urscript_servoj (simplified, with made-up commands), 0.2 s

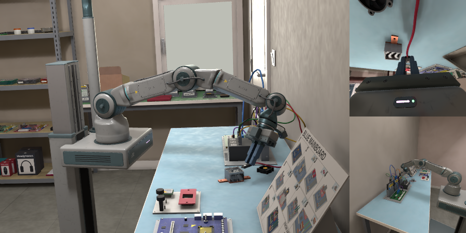R joints 9 67 -3 44 -27 88 -53, 670 -225 77, -38 -44 -82, 74 -67 1, 11. Torso joints 539. Base. Camera 810 -1696 571, -26 94 -22, 97 25 -5
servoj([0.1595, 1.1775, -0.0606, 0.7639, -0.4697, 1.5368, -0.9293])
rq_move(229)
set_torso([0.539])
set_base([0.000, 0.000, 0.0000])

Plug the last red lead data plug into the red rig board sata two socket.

servoj([0.1982, 1.0139, -0.0298, 0.8845, -0.4257, 1.4937, -0.9489])
rq_move(255)
set_base([0.000, 0.000, -0.0002])
